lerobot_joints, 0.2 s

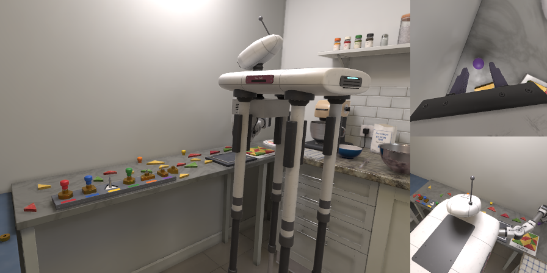R joints 74 94 -88 55 -96 82 -146, 735 -528 933, 15 -19 -97, -79 -61 -1, 47. Torso joints 622. Base. Camera -644 982 1320, 76 -62 -19, -63 -78 2
{"j1.pos": 74.0, "j2.pos": 93.6, "j3.pos": -88.3, "j4.pos": 55.0, "j5.pos": -95.6, "j6.pos": 81.6, "j7.pos": -146.0, "grip.pos": 43, "t1.pos": 622.3, "forward.pos": 0.0, "left.pos": 0.0, "turn_left.pos": 0.0}

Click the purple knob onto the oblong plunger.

{"j1.pos": 72.1, "j2.pos": 93.0, "j3.pos": -88.4, "j4.pos": 50.4, "j5.pos": -95.7, "j6.pos": 80.0, "j7.pos": -149.8, "grip.pos": 43, "t1.pos": 622.3, "forward.pos": 0.0, "left.pos": 0.0, "turn_left.pos": 0.0}
